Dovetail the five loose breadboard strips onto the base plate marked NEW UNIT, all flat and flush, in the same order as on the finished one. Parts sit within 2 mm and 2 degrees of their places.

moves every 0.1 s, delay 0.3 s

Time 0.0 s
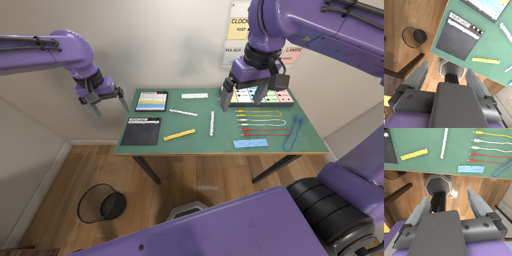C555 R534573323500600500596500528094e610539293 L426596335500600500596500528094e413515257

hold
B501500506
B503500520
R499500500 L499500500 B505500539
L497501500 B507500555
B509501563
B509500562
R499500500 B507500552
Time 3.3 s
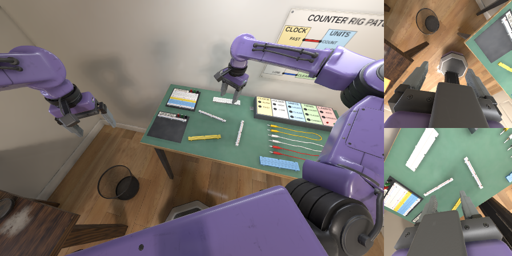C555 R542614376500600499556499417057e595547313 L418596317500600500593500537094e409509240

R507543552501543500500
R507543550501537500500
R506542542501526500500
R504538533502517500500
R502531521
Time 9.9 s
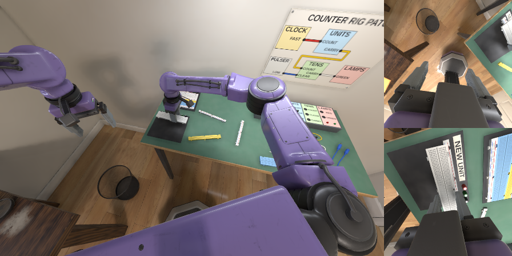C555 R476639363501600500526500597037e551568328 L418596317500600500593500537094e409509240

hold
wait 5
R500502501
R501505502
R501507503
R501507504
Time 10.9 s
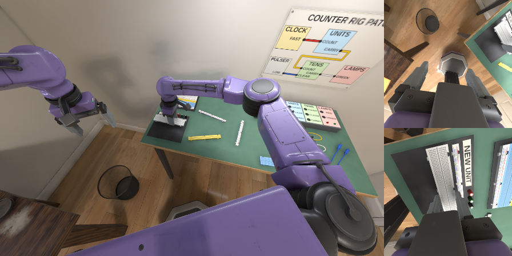C555 R474642361500600500524500597037e549570328 L418596317500600500593500537094e409509240

R501507503
R501506502
R501505502
hold
R501501502
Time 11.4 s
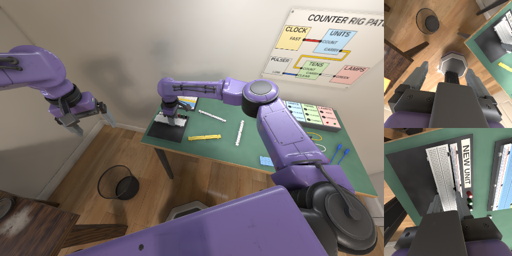C555 R474644363500600500524500597037e548571328 L418596317500600500593500537094e409509240

R500500502
R500501502
R500502501
R500503500
R500504500
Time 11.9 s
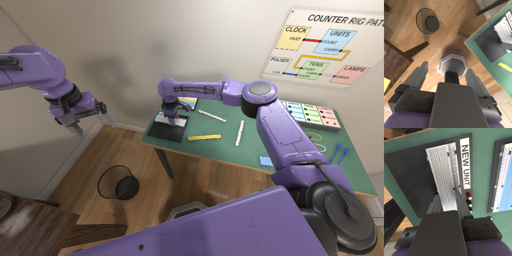C555 R475645364500600500524500597037e548572328 L418596317500600500593500537094e409509240

hold
hold
hold
hold
R500501500500500500510
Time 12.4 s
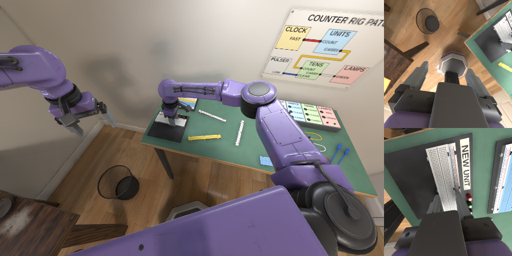C555 R474646364500600500524500597037e548572328 L418596317500600500593500537094e409509240

R500501500500500500507
hold
hold
R500499499
R500496497
R499495495
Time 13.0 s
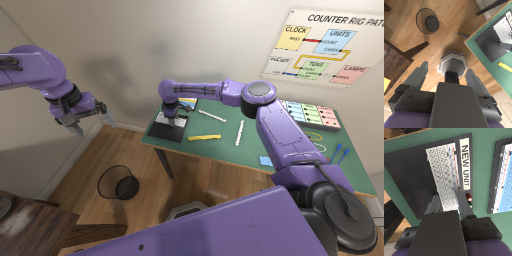C555 R474646364500600501524499597044e548572328 L418596317500600500593500537094e409509240

R498496492
R498500492
R499504495
R500506498e501507501
R500505500e500507500
hold
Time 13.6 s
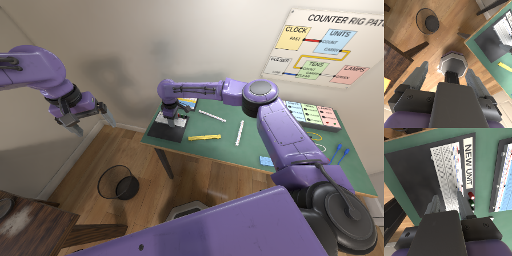C555 R474645361500600501524499597044e548571328 L418596317500600500593500537094e409509240

hold
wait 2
R500496500
R502489501
R510477502
R522469505499501500487
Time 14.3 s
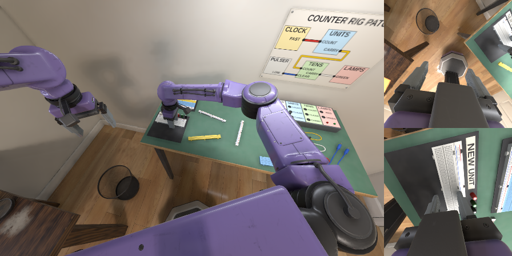C555 R474647361500600501524499597044e549572328 L418596317500600500593500537094e409509240

R540472508499504500500e538483500
R556481511499506500500e551490498
R566491513500508500500e558494495
R569496515500509500500e557497492
R570499515500510500500e554498489
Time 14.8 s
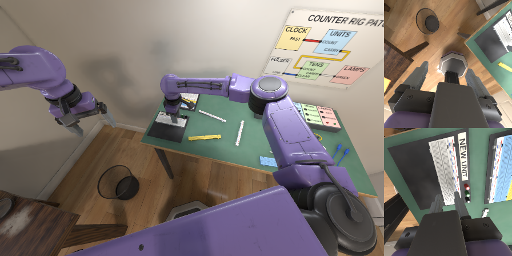C555 R480638363500600500525500597031e555567328 L418596317500600500593500537094e409509240

R570500514499510500500e550500487
R569503514500510499500e548502484
R567508513500509499500
R557516512500507499500
R545523509499505500500
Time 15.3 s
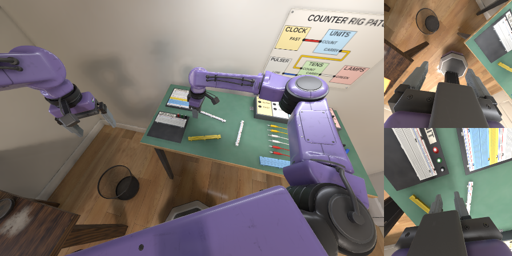C555 R510636369499600500538500592031e582566324 L418596317500600500593500537094e409509240

R529524506
R516520503
R507512501
hold
hold
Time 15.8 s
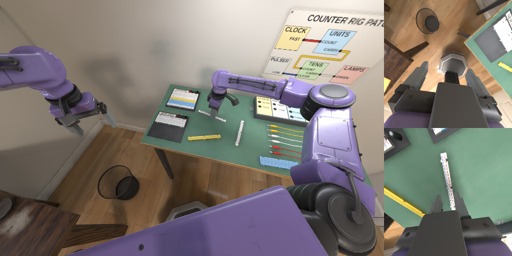C555 R530643374500600500546501589031e592569320 L418596317500600500593500537094e408509240

hold
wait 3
R499504500
R500507499
R500509499
R500508499
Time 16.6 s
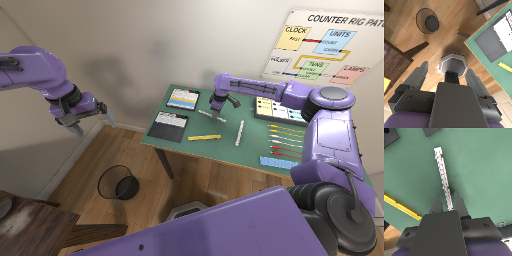C555 R532645374500600500546500589031e592569320 L418596317500600500593500537094e409509240

hold
R500503500
hold
R500500500501500500469
R500500500
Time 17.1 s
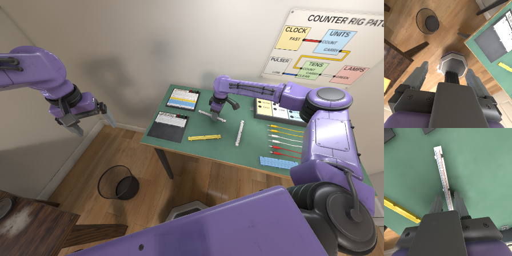C555 R531648373500600500546500589031e592570320 L418596317500600500593500537094e409509240

hold
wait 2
R500498500e502503499
R500496500
R500491500
R500488500
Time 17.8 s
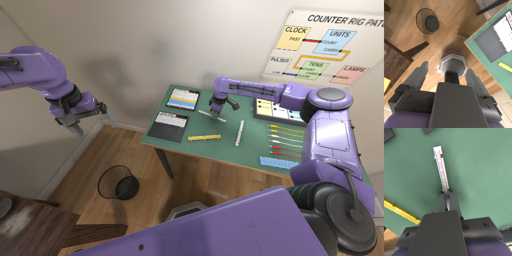C555 R532649374500600500546500589012e592571320 L418596317500600500593500537094e409509240

hold
R500495500
hold
hold
R500493500
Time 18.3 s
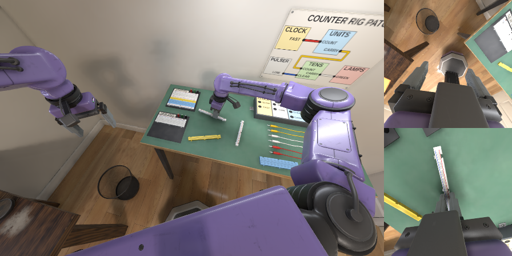C555 R532645374500600501546500589012e593570319 L418596317500600500593500537094e409509240

R497487499
R487478496
R474475492
R457479487499497500500e477491511
R444486483499495500500e467494515
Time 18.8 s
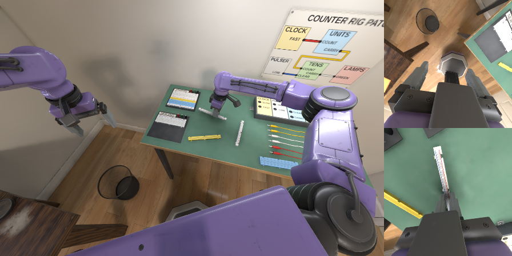C555 R530642373500600500546500589012e592568319 L418596317500600500593500537094e409509240

R435494481499492500500e460496516
R433498480500490500500e455497516
R432499480500489500500e452498514
R433500479500489500500e450502512
R433501479500490501500e449502509
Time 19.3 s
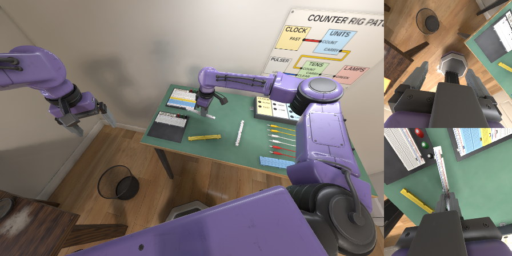C555 R512636368500600500541500591012e583565323 L418596317500600500593500537094e409509240

R435503480501490501500e449504506
R441507483501493501500e453507503
R451512485501495500500
R466514490
R480514494
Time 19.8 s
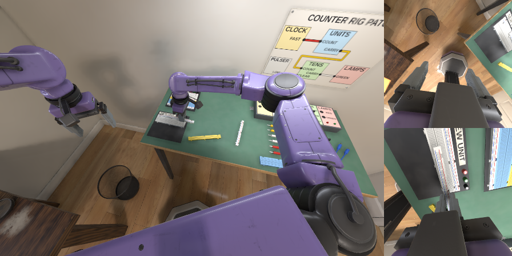C555 R484636359501600500526500596012e562565328 L418596317500600500593500537094e409509240

R491510497500500501500
hold
hold
hold
hold
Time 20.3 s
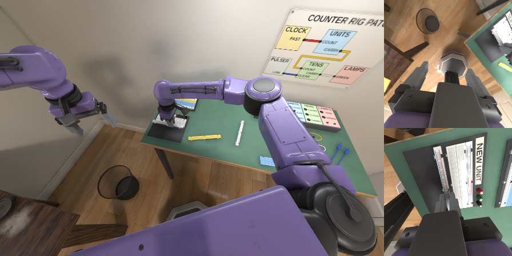C555 R472642355500600500523500597012e549569328 L418596317500600500593500537094e409509240

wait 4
R501502502
R501504503
R501507505
R501507504
R501508503
R501507502
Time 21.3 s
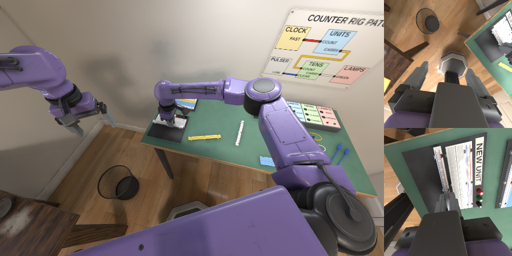C555 R472642356500600500524500597012e550569328 L418596317500600500593500537094e409509240

R501505502
R501502502
R501501502
R501501502
hold
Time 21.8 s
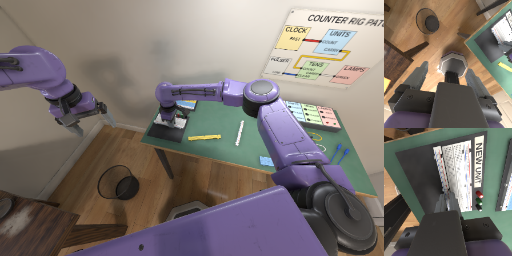C555 R473645357500600500524500597012e549571328 L418596317500600500593500537094e409509240

R500502501
R500503501
R500504501
hold
hold
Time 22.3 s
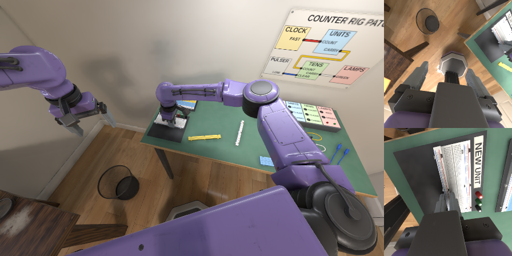C555 R473646358500600500523500597012e549571328 L418596317500600500593500537094e409509240

hold
R501501501500500500510
R501501501500500500507
hold
R500501500
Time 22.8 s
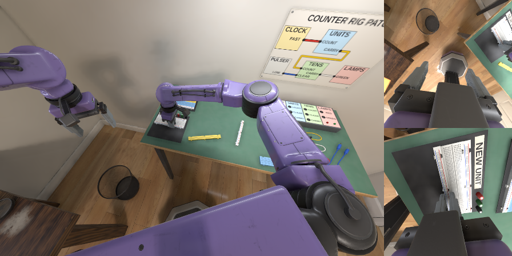C555 R473646358500600500523500597012e549571328 L418596317500600500593500537094e409509240

hold
R500498499
R499495497
R498495493
R498497490
R498502492e502503500
R499506496
R500507500
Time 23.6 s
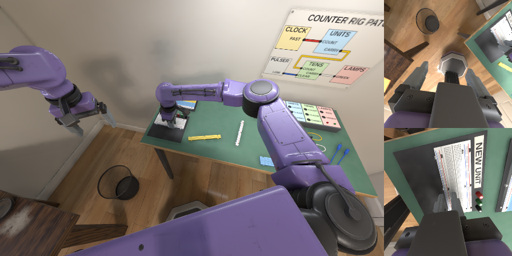C555 R473645357500600500523500597019e549570328 L418596317500600500593500537094e409509240

hold
hold
hold
hold
R500496500
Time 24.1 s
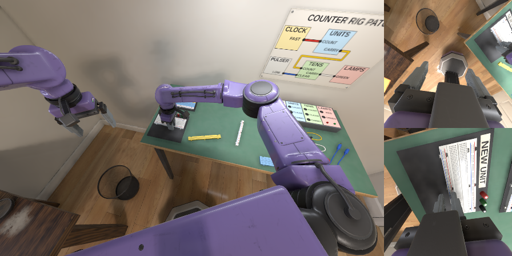C555 R472646355500600500523500597018e549571328 L418596317500600500593500537094e409509240

R502488500
R511476497500499500500
R524468493500497500519
R543472486500493500500e548482499
R557482482500489500500e561490496
R567492479500486500500e570497491
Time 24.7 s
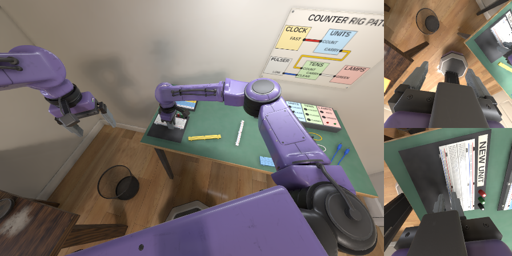C555 R473643355500600500523500597019e551569328 L418596317500600500593500537094e409509239

R570497479500484500500e571499485
R571502478499484499500e569505480
R568506478499484499500
R559515480499487499500
R548523484499491499500
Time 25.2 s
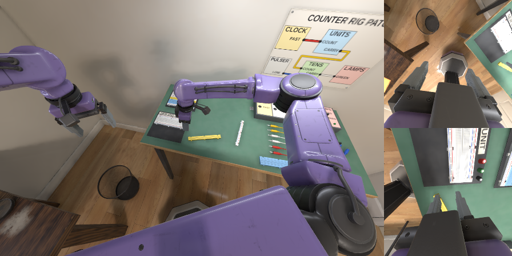C555 R495636349499600501509499600038e575565326 L418596317500600500593500537094e409509240

R532525490499495499500
R518522495
R507513498
hold
hold
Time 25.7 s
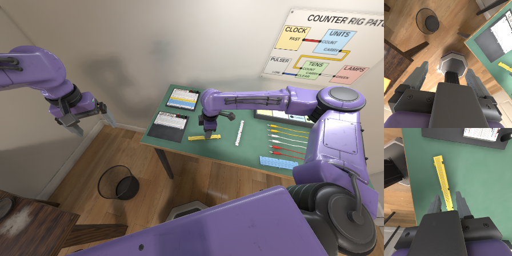C555 R518642342500600500492500600038e596569317 L418596317500600500593500537094e408509240

hold
R500500500
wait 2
R501504500
R501507500
R502509500
R501508500
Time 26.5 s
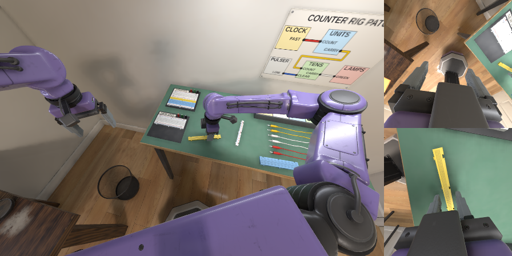C555 R520645341500600500491500600038e597570316 L418596317500600500593500537094e409509240

R500506500
hold
hold
hold
R500500499500500500462
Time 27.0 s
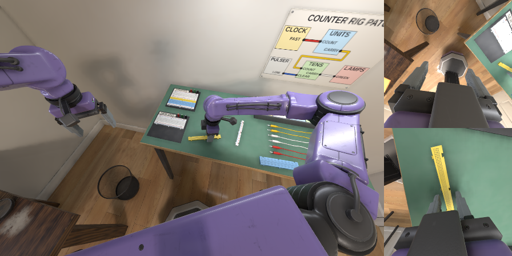C555 R520648341500600500491500600038e597571317 L418596317500600500593500537094e409509240

hold
hold
hold
hold
R500498500
